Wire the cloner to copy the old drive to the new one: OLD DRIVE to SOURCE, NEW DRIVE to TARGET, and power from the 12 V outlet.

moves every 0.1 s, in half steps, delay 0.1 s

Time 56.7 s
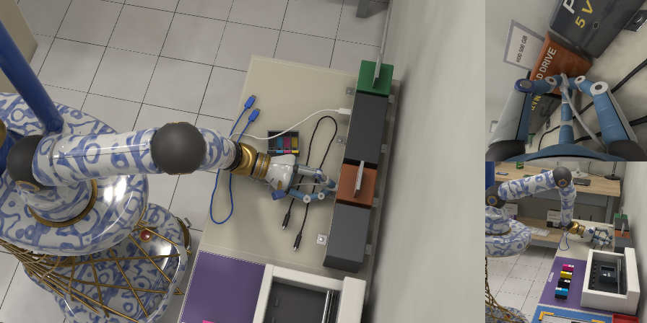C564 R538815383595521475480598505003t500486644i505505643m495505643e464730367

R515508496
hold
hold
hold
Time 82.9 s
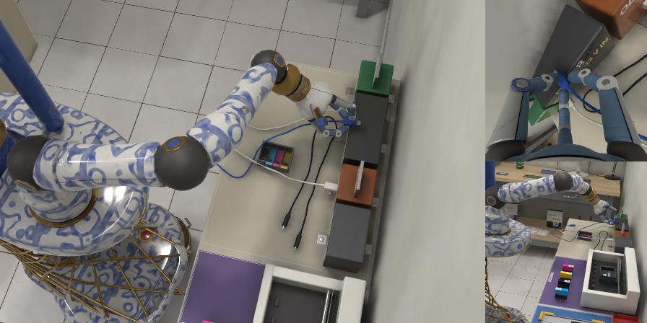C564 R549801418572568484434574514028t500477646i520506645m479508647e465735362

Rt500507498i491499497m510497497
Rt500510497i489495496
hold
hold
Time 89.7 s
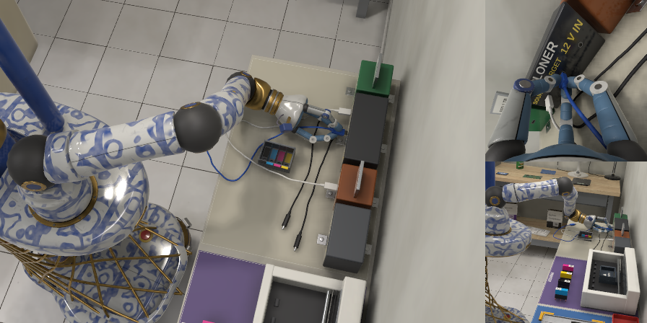C564 R544814420590523463478597506003t500484645i506503644m496503643e469746386

R510506499
R510508499
R512506499
hold
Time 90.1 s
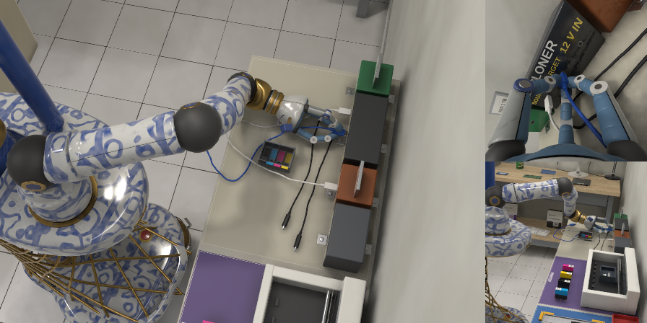C564 R545815420590522463478597506003t500484645i506503644m496503643e469747386

R510506497
hold
hold
hold
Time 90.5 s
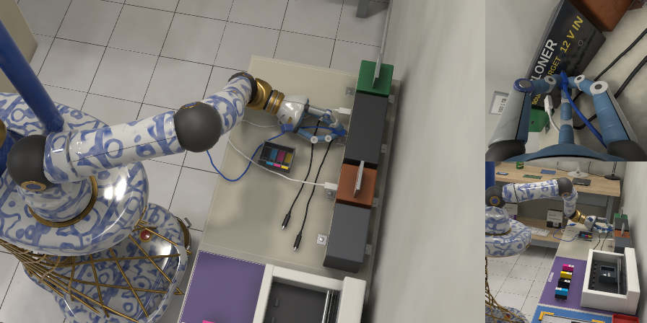C564 R545815420590522463478597506003t500484645i506503644m496503643e469747387

R511504495t500527483i470483472m529482471
R513504494t500528482i469482470m530482470
R515502494m531481469
R517502492t500528482i469482469
R517504492
R519510490
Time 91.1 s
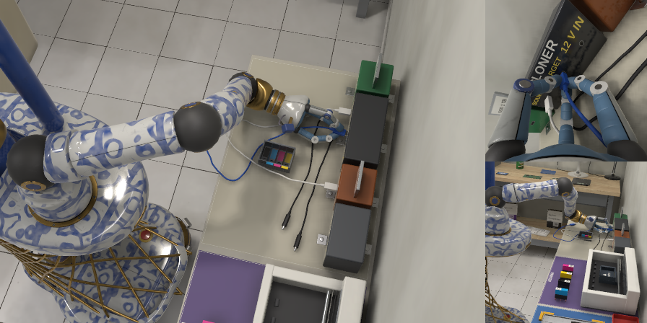C564 R546815420590522463478597506002t500485644i506504643m496503643e469747387

R519512490e503512490
R517512492
R515508494
R511504493
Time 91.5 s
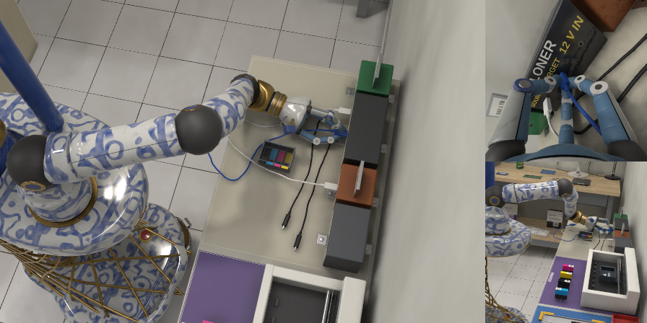C564 R547815419590522463479598506002t500485644i506504644m496504643e469748386

R513502494
R513500494
R513502496
R513506496
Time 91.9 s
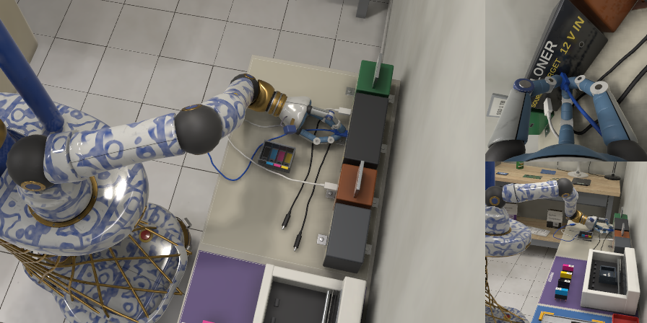C564 R547815419590522463478597506002t500485644i506504644m497504643e469748386

hold
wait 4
R506504497t500523487i473484476m526483476
R500502498t500517491i479487484m520487484
R496502500t500511495i486491490m514490490
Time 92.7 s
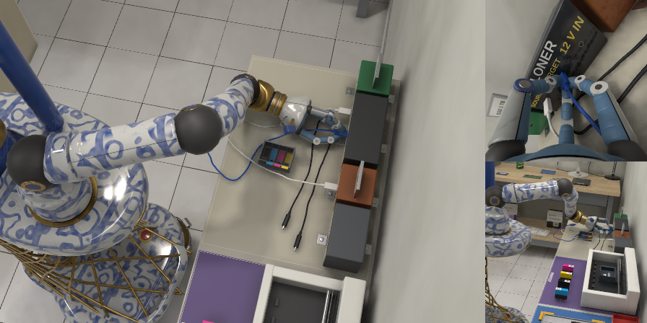C564 R547815419590522463478597506003t500485644i506504644m497504643e469748386

R494500501t500508497i490494494m509493494
R494500499t500506498i492495496m507494496
Rt500505498i494496496m505496496
Rt500505498i495497497m504496497
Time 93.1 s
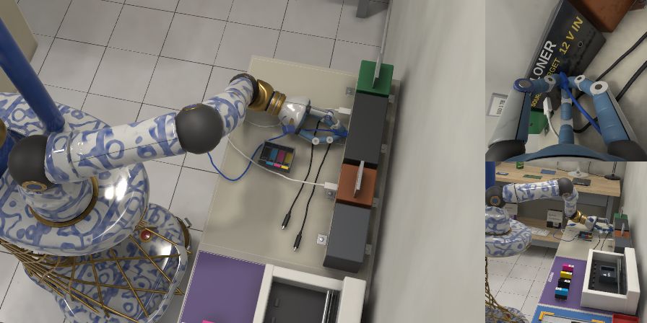C564 R546815419590523463478597506005t500483646i507504645m495504645e469747386

Rt500504499i496497498m504497498
Ri497498498m503497498
Rt500504499
Ri497498498m503497498
hold
Rt500504499i498498499m502498499
R498500502t500501499i502500500m498500500
Rt500497500i509505501m490505501
Rt500494500i513507501m485508501
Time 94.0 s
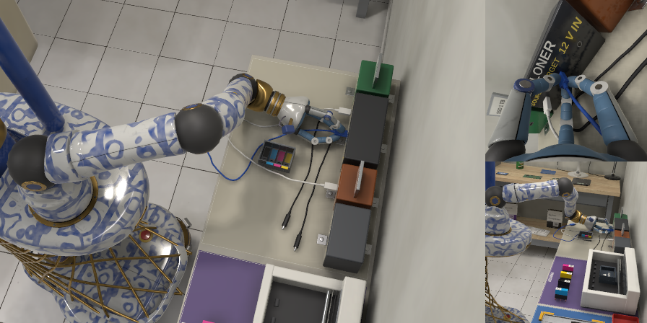C564 R546815419590523463478597506007t500482647i508505646m494504646e469747386

Rt500494500i512507501m485508501
hold
Rm493503500
Rm496502500
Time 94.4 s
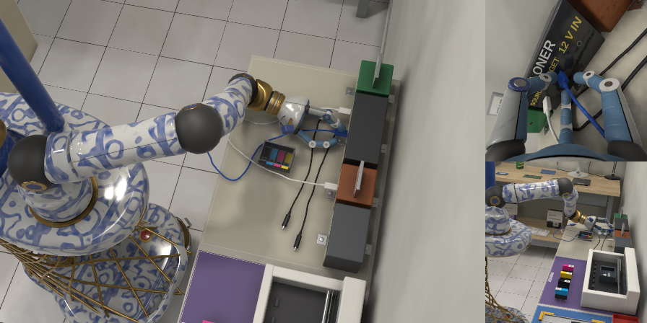C564 R545815419590523463477597506032t500475647i520512647m480512646e469747386

hold
hold
R498500500
R496500500
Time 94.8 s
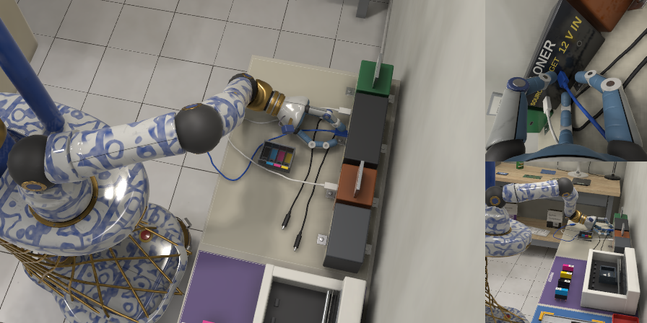C564 R545815419590523463477597506036t500475647i521513647m476514646e469747386

R494498501m501500500
R496492501
R496482501m502499500
R492460501e495474489
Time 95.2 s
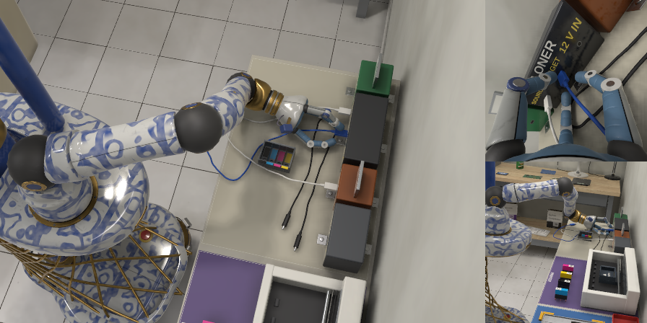C564 R544814420590523463477597506036t500475647i521513647m477514646e469747386

R486442502e490456485
R473432507500496504500m501499500e484442480
R460432515501490508500t500503500i498498500m502499500e479430475
R443446521500482514500t500502499i497498499m502499499e476430469
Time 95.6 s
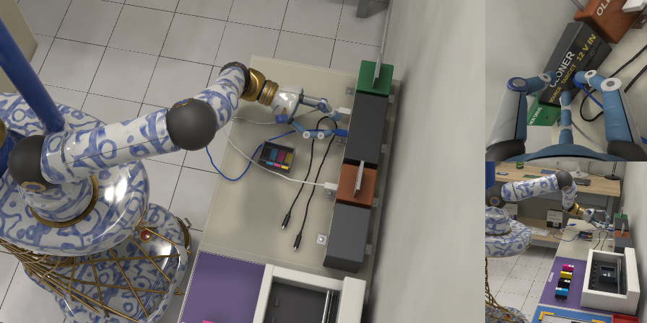C564 R540803421591525466475597505034t500475647i521513647m478513646e467738383

R432462526502476520500t500503499i495497498m504498499e472430466
R424480529501472524500t500501500i499500500m500499500e472440466
R424490531501472524500t500503500i497498499m503498499e474450469
R423500533501472524500e477462473
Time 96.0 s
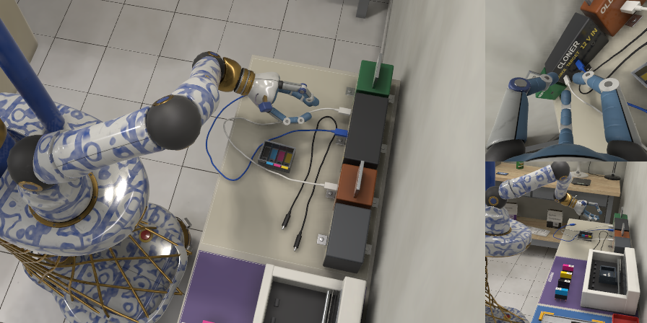C564 R526796427591538482462592500028t500478646i518511646m480511646e462724377

R423506535501472522500t500500501i499500500m501500500e479466475
R421510535501472522500i502501501m499501501e481472477
R423514535501472524500e483476478
R425516535501470524500e485480478
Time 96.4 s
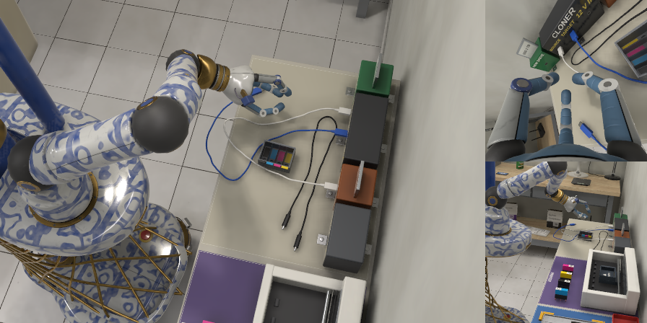C564 R510798435586551500449586491027t500478647i518510646m481511646e457717372

R427518535501470524500e488486480
R427522535503472525500e492492481
R431526534503472525500e498500484
R446528532501474522500e502506486
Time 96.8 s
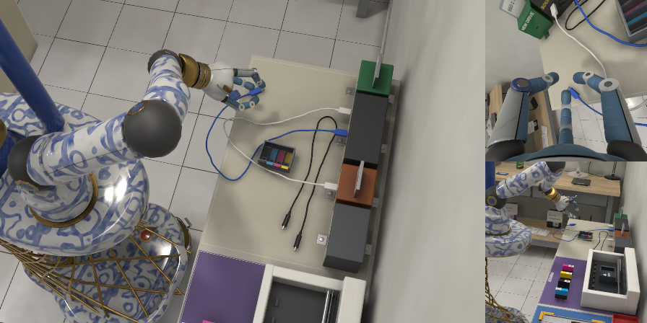C564 R494802443575564517439576480028t500478647i519511646m481511646e455714368

R461528525502478518500e505510489
R478524515501486512500e507512493
R493516507
hold
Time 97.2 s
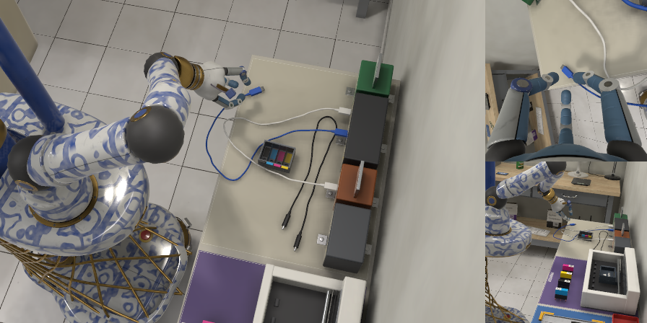C564 R487808447565572526434570472028t500478647i519511646m481511646e455715366

hold
R500500500
hold
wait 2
R505504505
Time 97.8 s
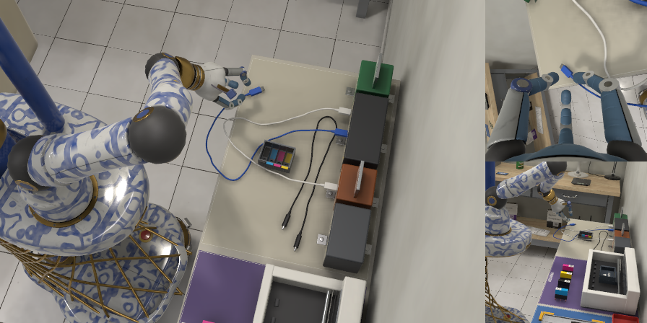C564 R487808448564572526434570472028t500478647i519511646m481511646e456716366

R513510510
R524518517
R532526522
R533532524
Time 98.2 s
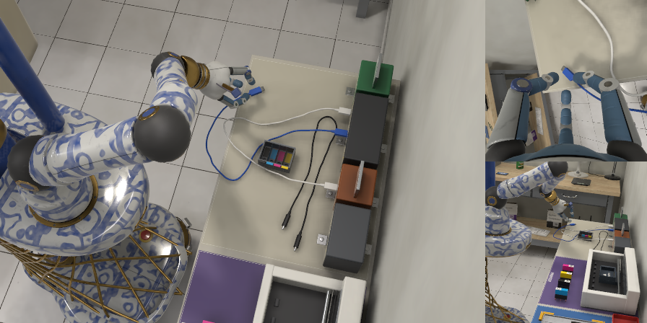C564 R491811450564572526434570472028t500478647i519511646m481511646e458719368

R530534522
R524530517
R517526512
R511520505
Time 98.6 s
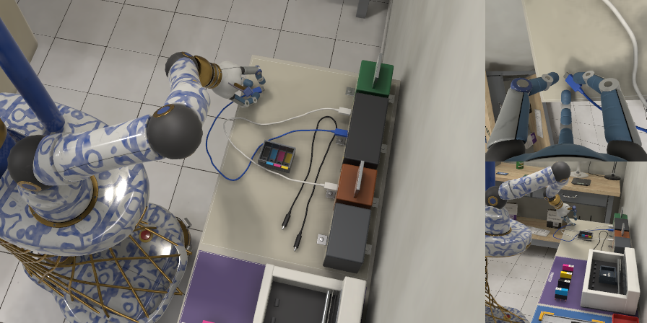C564 R497818455564572526434570472028t500478647i519511646m481511646e462725373

R506512503t500504499i498499500m502499500
R502510500t500506500i493497501m506498501e506514497
R502510500i492497501m508497501
Rt500505500i496500501m503501501
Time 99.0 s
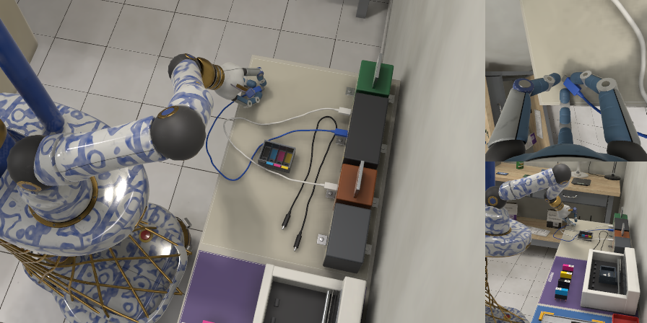C564 R498820455564572527434570472018t500482647i515506646m484506645e463728373

R502508500m500504501
Rt500504498i494501498m505502498
Rt500508496i488497494m511498495
R502508500500500502500t500512493i482494490m518495491
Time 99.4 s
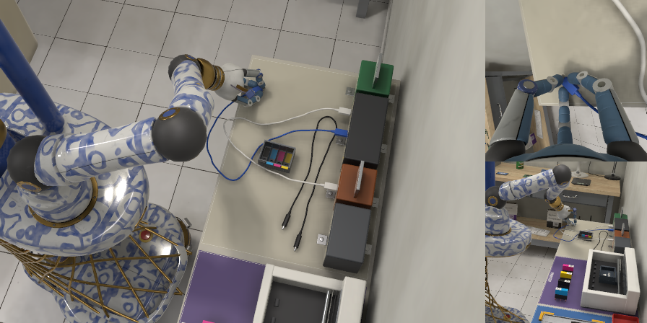C564 R498820455565572527434570473012t500487646i514503646m485503645e464729373

Rt500511494i481494489m518495490
Rt500506496
Rt500505497m518497491
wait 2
R500502500i481496490
R500500500
R500494500
